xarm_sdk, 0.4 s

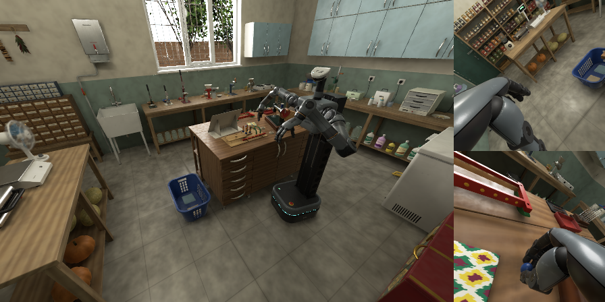R 122 -843 46, 0 0 -100, -42 -91 0, 12, tips 17 33 123, 25 62 125, 6 61 124, -13 42 57. L 519 314 409, 0 0 -100, -100 0 0, 96, tips 17 13 122, 29 -106 123, 6 -107 125, -18 -107 121. Base. Camera 1110 1101 895, -22 -82 -53, -96 28 -2
right.set_servo_cartesian([122.0, -843.2, 46.0, -179.7, 0.0, -24.7])
right.set_gripper_position(105)
right.move_thumb(16.7, 32.9, 122.9)
right.move_index(24.9, 62.0, 124.7)
right.move_middle(5.6, 60.7, 124.2)
right.move_ring(-13.5, 42.1, 57.0)
left.set_servo_cartesian([519.4, 313.9, 409.1, 179.9, 0.0, -90.0])
left.set_gripper_position(850)
left.move_thumb(16.8, 12.6, 122.0)
left.move_index(29.1, -106.0, 123.5)
left.move_middle(5.6, -106.9, 124.6)
left.move_ring(-18.0, -107.0, 121.0)
base.move(0.0, 0.0, 0.0)

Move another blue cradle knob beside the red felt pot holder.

right.set_servo_cartesian([122.1, -842.4, 42.4, -180.2, -0.5, -25.2])
right.set_gripper_position(0)
right.move_thumb(21.7, 65.1, 107.8)
right.move_index(22.9, 43.0, 116.7)
right.move_middle(5.6, 45.2, 116.8)
right.move_ring(-13.2, 41.3, 57.5)
left.set_servo_cartesian([519.2, 314.4, 409.1, 180.0, 0.0, -90.0])
